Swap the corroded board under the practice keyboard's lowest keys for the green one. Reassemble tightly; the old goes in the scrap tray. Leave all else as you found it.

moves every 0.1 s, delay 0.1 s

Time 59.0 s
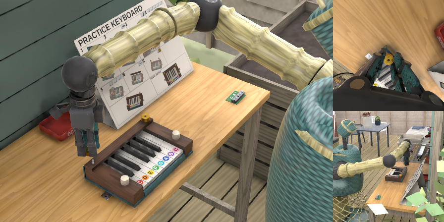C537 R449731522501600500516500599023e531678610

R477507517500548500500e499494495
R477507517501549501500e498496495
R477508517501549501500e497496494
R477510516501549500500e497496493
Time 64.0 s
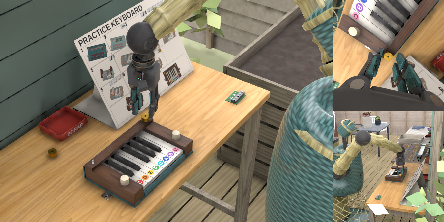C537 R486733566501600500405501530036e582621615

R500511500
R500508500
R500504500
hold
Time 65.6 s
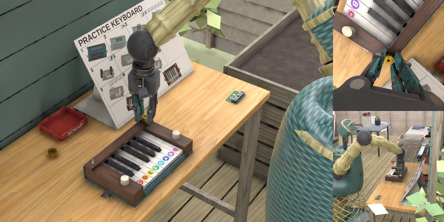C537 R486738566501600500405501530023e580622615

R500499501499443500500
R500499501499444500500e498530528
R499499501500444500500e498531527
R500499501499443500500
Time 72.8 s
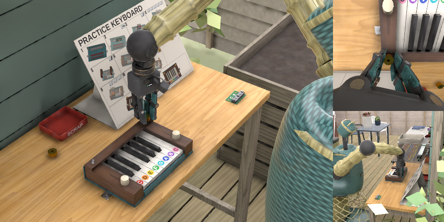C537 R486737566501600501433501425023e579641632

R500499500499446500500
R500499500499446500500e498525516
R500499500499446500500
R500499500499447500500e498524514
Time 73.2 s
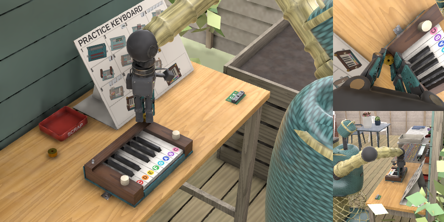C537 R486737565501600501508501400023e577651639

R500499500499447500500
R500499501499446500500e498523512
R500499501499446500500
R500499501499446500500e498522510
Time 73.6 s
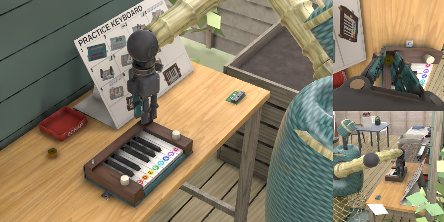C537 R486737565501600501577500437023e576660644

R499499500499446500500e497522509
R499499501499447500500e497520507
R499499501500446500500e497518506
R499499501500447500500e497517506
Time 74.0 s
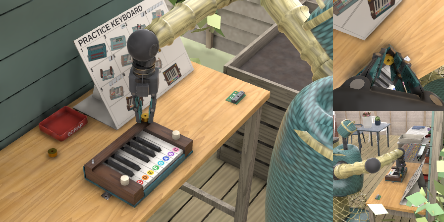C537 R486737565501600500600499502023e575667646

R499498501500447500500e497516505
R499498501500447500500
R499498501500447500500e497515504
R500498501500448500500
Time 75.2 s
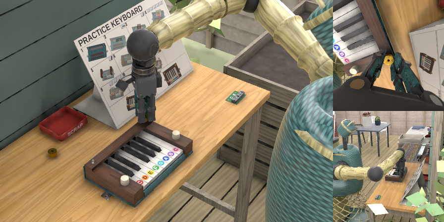C537 R486737565501600500475500597023e572682650

Re500503501
hold
R501501499
R501501498500506500500
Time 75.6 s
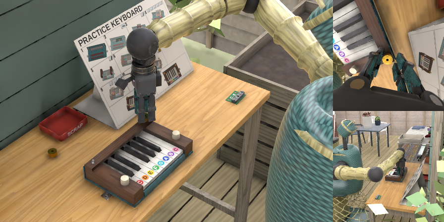C537 R486737566501600500475500597034e572683650

R500500499500525500500e501492498
R500500500500543500500e502488497
R500499499501550500500e502486497
R500500499501552500500
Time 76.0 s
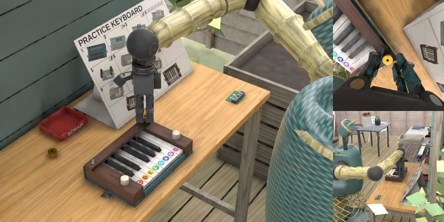C537 R486737566501600500509500600034e573680650

R500500499500552500500e503484496
R500500500500553500500e503487497
R500499500500553500500
R500499499500553500500e503483495
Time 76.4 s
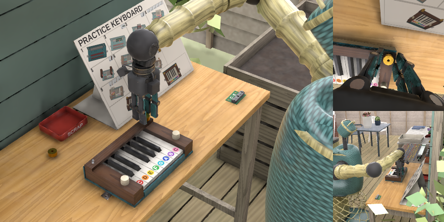C537 R486737566501600500577499564034e574673648

R500499499500554500500e503485495
R500500500500553500500e503484494
R500499500500553500500e503482493
R500499499501554500500
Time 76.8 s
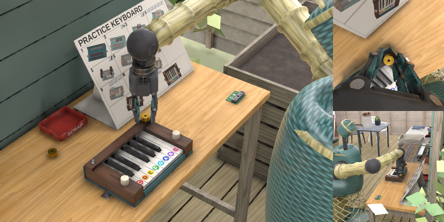C537 R486737565501600500598499479034e576664645

R500500500500553500500e503481492
R500500500500553500500e503483492
R500500500500553500500e503481491
R500499499500554499500e503478489
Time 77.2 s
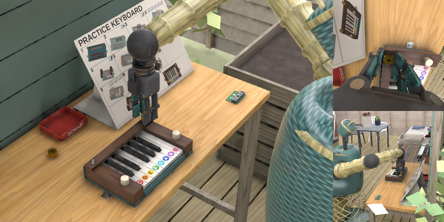C537 R486737566501600500562500421034e577657642

R500499499500553499500e503478488
R500500500500554500500e503478487
R500499500501553500500e503477487
R500499499501553500500
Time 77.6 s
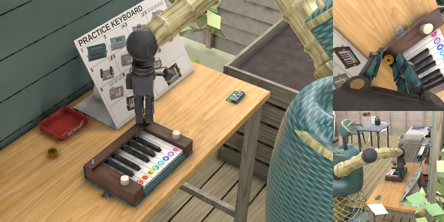C537 R486737566501600500476500403034e578645636

R500500499500555500500e503475482
R500500500500556500500e504476482
R500499500500556500500e503475479
R500499499500556500500
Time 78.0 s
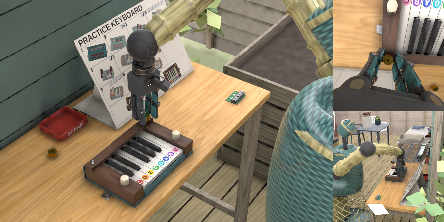C537 R486737566501600500413501451034e579634627

R500499499500557499500e502471473
R500499500500554499500e501474474
R500500500501534500500
R501500500501513500466
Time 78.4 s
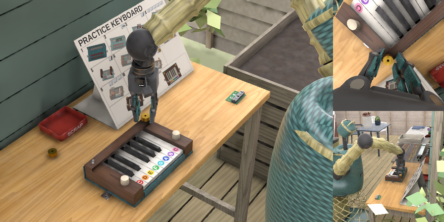C537 R486737565501600500402501522034e580625619

hold
hold
hold
R500500500500495500500
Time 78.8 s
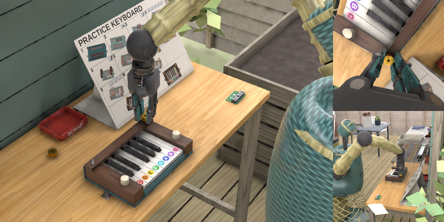C537 R486737566501600500406501533023e580623616

R500500500500475500500e500515517
R500499500499454501500
R500499500499445500500e499530530
R499499500499443500500
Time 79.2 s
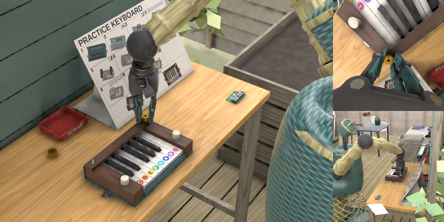C537 R486737566501600500400501498023e580628622

R499499500499443500500e498530526
R499499500499443501500
R499499500499444501500e498528521
R499499500499445501500e497528519
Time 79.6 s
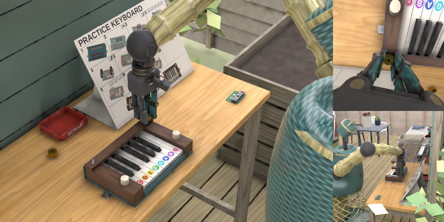C537 R486737566501600500435501424023e579640632

R499499500499446500500e498526517
R499499500499446500500e497525515
R499499500499446500500
R499499500499446500500e498523513
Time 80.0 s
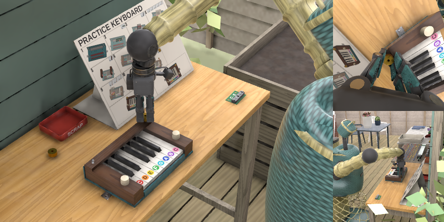C537 R486737565501600501510501400023e577651639

R499499500499446500500
R499499500498446500500e498524512
R499499500499447500500e497524511
R499499500499446500500
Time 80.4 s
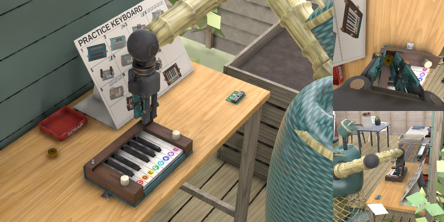C537 R486737565501600500584500446023e576662645

R499499500499446500500e497519507
R499499500500447500500e496520507
R500499500500447500500
R500499500500446500500e497519506
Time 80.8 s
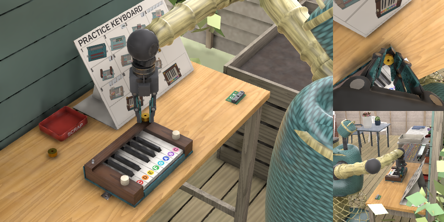C537 R486737565501600500599499513023e575668647

R500499500499446500500
R500498500499447500500e497516504
R500498500500448500500e497516504
R500498501500448500500
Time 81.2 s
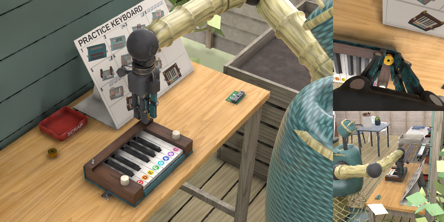C537 R486737565501600500560499580023e573675649

R500498501500449500500e497515503
R500498501499450500500
R500498501499466500500
R500498501500487500500
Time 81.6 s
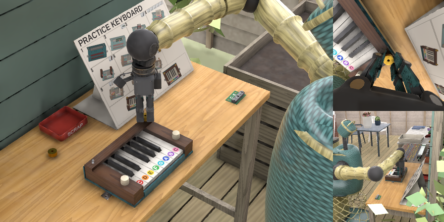C537 R486737565501600500481500598023e572682650

hold
R500498501500500500500
hold
R500498501500500500511
hold
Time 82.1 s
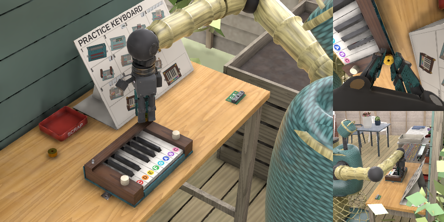C537 R486737565501600500475500597023e572682650

hold
hold
R500501499500502500500
R500500499500518500500e500497499
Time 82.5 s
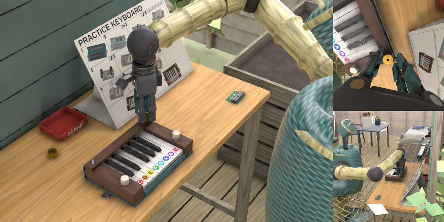C537 R486736566501600500475500597034e572682650

R500500499500538500500e501492498
R500500499500548500500e502488497
R500500500500551500500e503486497
R500500500500552499500e502485496
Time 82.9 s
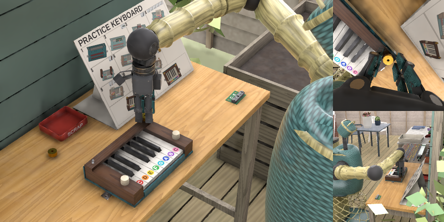C537 R486737565501600500521500598034e573679650

R500499500500552500500e502486496
R500499499501553500500
R500499499501553500500e503482495
R500499499500554500500e503484495
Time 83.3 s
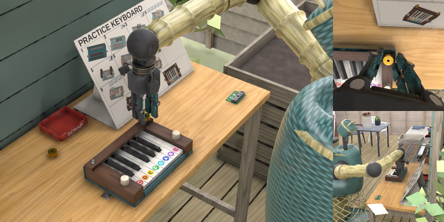C537 R486737565501600500589499546034e574670647

R500500500500554500500e504485496
R500500501500553500500
R500500500500553500500e503482493
R500499500500554500500e503482493
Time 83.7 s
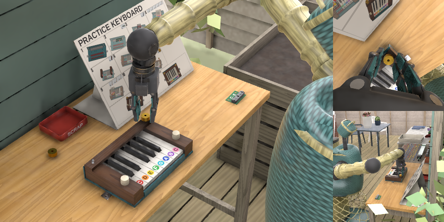C537 R486737566501600500595499468034e576663645

R500499499500554500500e503481492
R500499499500553499500
R500500499500553499500e503480490
R500500500501554500500e503480490
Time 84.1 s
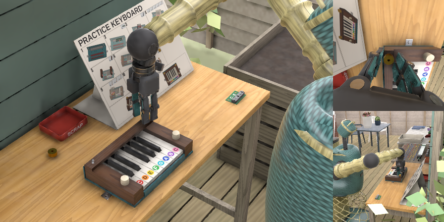C537 R486737565501600500543499410034e577654641

R500500500501553500500
R500499499500553500500e504477487
R500499499500553500500e504479487
R500500501500554500500e503477485
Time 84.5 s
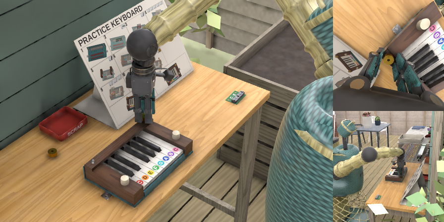C537 R486737565501600500474500403035e578647637

R500499500500556500500e503474482
R500499499500557500500e503473480
R500500499501555500500e502473477
R500500500501557499500e502472474
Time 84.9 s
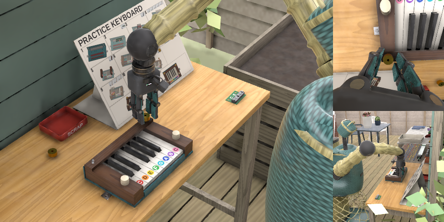C537 R486737565501600500412501453034e579636629

R500499499500558499500e502471472
R500499500500544500500
R500500500500519500465
R500500500500504500500
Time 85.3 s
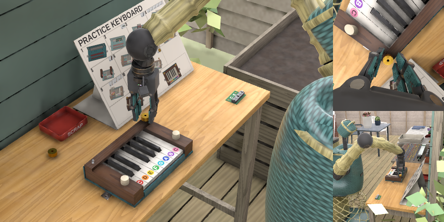C537 R486737565501600500405501532034e580624617

R500500500
hold
hold
R500500500500485501500e500510511
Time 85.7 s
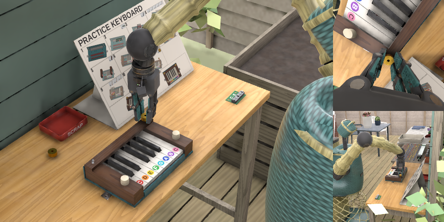C537 R486737565501600500406501533023e580624617

R500499500500461501500e500522523
R500499500499446500500e499528528
R500499500499443500500e498530528
R499499500499443501500
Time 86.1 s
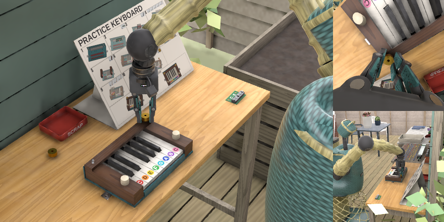C537 R486737565501600500401502486023e580631624

R499499500499444501500e498529523
R499499500499444501500
R499499500499445500500e498527519
R499499500499446501500
